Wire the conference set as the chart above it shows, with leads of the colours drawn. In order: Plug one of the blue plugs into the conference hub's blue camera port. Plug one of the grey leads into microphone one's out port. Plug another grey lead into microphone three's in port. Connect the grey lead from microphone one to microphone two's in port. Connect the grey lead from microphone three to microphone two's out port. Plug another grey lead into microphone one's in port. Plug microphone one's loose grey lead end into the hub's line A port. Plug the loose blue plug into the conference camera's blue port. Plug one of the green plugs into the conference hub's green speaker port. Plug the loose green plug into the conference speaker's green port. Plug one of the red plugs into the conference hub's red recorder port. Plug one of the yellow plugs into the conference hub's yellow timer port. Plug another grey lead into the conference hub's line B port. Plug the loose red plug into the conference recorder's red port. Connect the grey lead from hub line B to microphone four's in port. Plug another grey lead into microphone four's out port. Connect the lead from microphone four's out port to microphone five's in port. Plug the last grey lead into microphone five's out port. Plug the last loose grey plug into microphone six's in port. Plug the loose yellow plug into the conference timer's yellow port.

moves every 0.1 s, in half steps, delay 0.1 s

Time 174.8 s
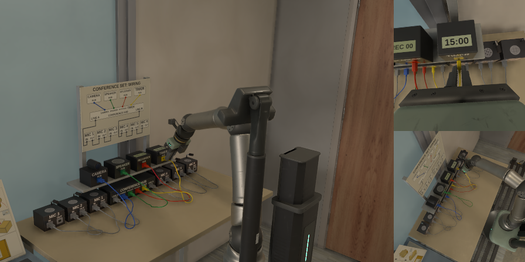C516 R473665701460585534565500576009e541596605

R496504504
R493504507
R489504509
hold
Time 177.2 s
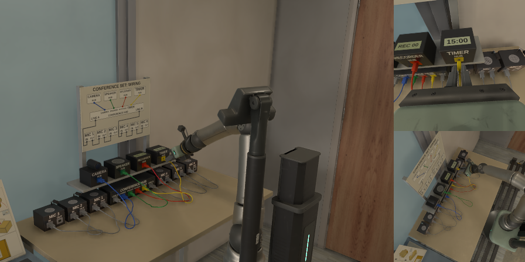C516 R473666701440561552565500576009e551594600

hold
hold
R500498500
R508500494
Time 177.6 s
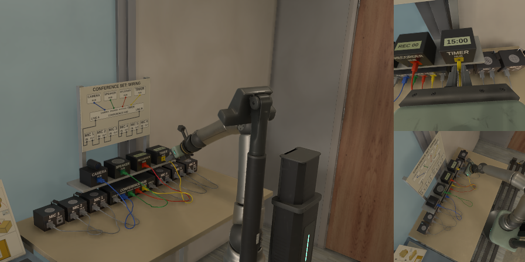C516 R473666701440561551565500576009e550594600

R510500493
hold
R510500493
hold
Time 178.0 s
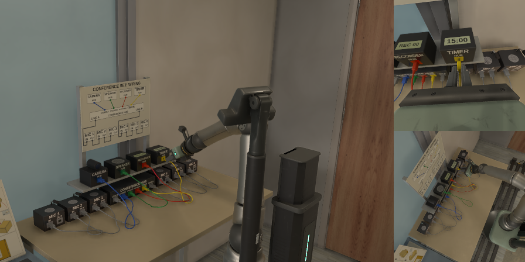C516 R474666700439560552565500576009e552594599

hold
hold
R496498502496500496500
R493496504490500490500
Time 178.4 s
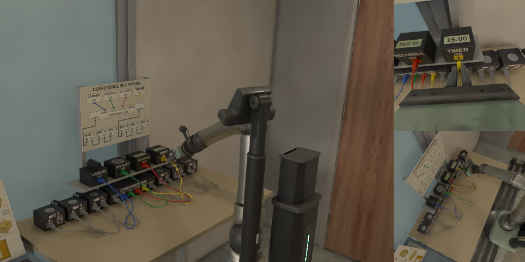C516 R474666700440561552565500576009e552593598

R492496506491500489500
R494498506494500492500
R492498506
R490500507501500501500
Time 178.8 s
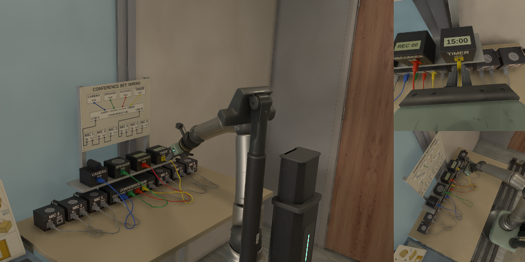C516 R473665701444568548565500576009e547593599

hold
hold
R488502510503500506500
R482502513
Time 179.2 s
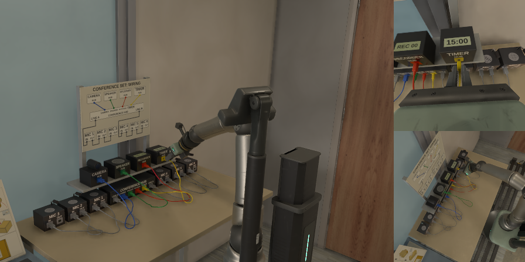C516 R473665701444568548565500576009e547593599

R478502515506500506500
R475502518
R478504515506500506500
hold
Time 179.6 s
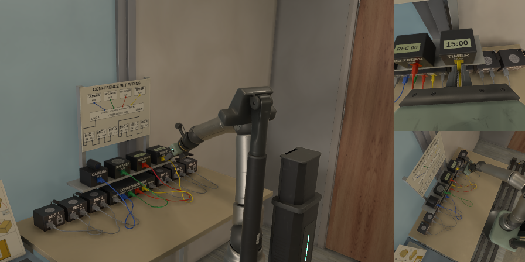C516 R472665702443566549565500576009e547594600

hold
R492500506499500499500
R500500500496500496500
R503500497
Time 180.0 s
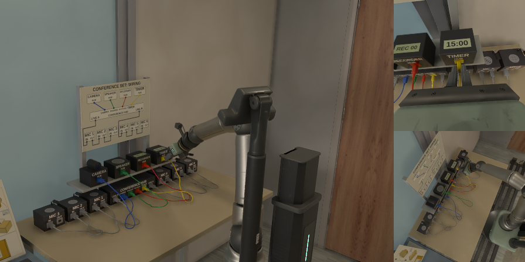C516 R472665702444567548565500576009e547594600

hold
hold
R500500500
hold
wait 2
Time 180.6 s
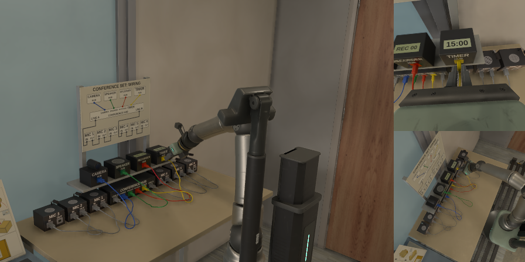C516 R472665702444568548565500576009e547594600

R500500500500500500520
hold
hold
hold
R504494496
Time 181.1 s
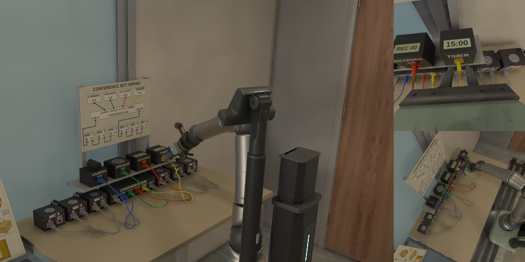C516 R472665702444568548565500576029e547594600

R511476488
R524464478
R542464465
R554466455
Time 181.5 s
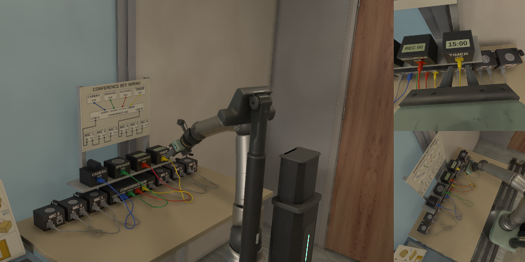C516 R476660698444567548565500576029e547592595

R558468450
R555474453
R547480462
R533488474
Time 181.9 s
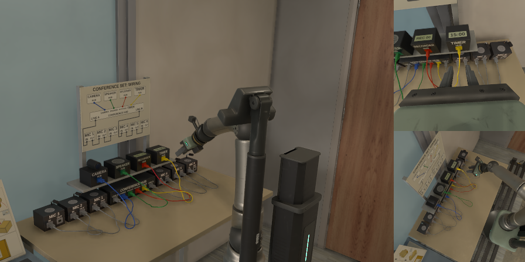C516 R488653688444567548565500576029e545589577

R515494487
hold
hold
hold
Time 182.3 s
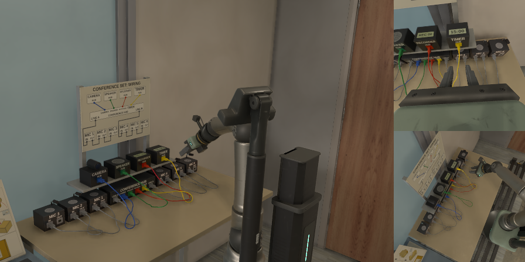C516 R491652685444567548565500576029e544589572

hold
hold
hold
hold
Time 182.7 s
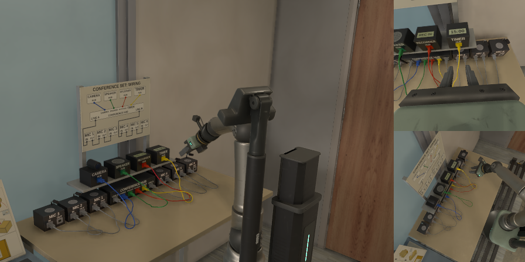C516 R491652685444568548565500576029e544589572

hold
hold
hold
hold
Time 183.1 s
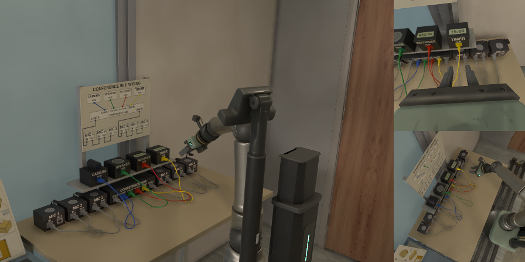C516 R491652685444568548565500576029e544589572

done
